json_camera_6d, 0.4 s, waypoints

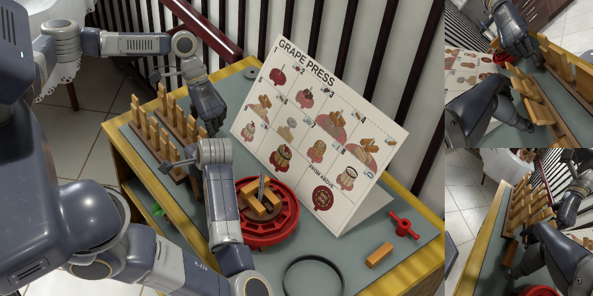R -65 73 1382, 0 67 75, -31 -71 63, 61, tips 15 -6 124, 15 98 126, 6 43 74, -10 40 66, -22 39 60. L -46 -43 1483, 0 66 75, -54 -63 56, 66, tips 15 9 124, 15 -101 125, 6 -43 74, -10 -40 66, -21 -39 60. Base. Camera 1143, 0 -66 -75
{"right": {"position": [-0.065, 0.073, 1.382], "rotation": [-0.951, 0.229, -0.205, -0.308, -0.711, 0.633], "gripper": 0.061, "thumb": [0.015, -0.006, 0.124], "index": [0.015, 0.098, 0.126], "middle": [0.006, 0.043, 0.074], "ring": [-0.010, 0.040, 0.066], "little": [-0.022, 0.039, 0.060]}, "left": {"position": [-0.046, -0.043, 1.483], "rotation": [-0.842, 0.405, -0.356, -0.539, -0.630, 0.559], "gripper": 0.066, "thumb": [0.015, 0.009, 0.124], "index": [0.015, -0.101, 0.125], "middle": [0.006, -0.043, 0.074], "ring": [-0.010, -0.040, 0.066], "little": [-0.021, -0.039, 0.060]}, "base": [0.000, 0.000, 0.000]}

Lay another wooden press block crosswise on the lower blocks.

{"right": {"position": [-0.064, 0.093, 1.404], "rotation": [-0.952, 0.229, -0.205, -0.307, -0.710, 0.633], "gripper": 0.043, "thumb": [0.015, 0.007, 0.124], "index": [0.014, 0.089, 0.126], "middle": [0.006, 0.043, 0.074], "ring": [-0.010, 0.040, 0.066], "little": [-0.021, 0.039, 0.059]}, "left": {"position": [-0.046, -0.043, 1.483], "rotation": [-0.842, 0.405, -0.356, -0.540, -0.630, 0.559], "gripper": 0.066, "thumb": [0.015, 0.009, 0.124], "index": [0.015, -0.103, 0.125], "middle": [0.006, -0.043, 0.075], "ring": [-0.010, -0.040, 0.066], "little": [-0.021, -0.039, 0.059]}, "base": [0.000, 0.000, 0.000]}
